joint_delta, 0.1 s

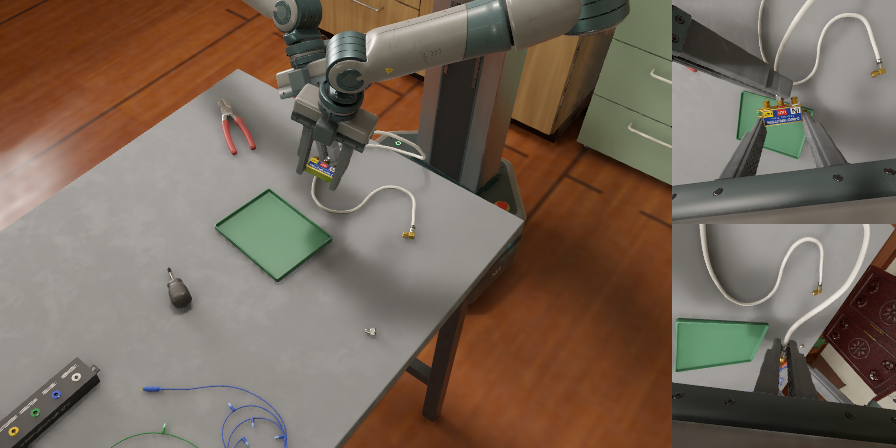R joints 85 15 -92 103 -118 50 -94, 621 174 136, 31 61 -73, -29 79 54, 10. L joints 112 36 -123 93 113 -59 67, 670 194 140, 7 -20 -98, -33 92 -22, 54. Torso joints 665. Camera 1288 821 1020, -48 -45 -76, -69 72 0

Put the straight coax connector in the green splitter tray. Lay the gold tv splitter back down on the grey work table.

R546459472498501583508490 L512431478459498423525490
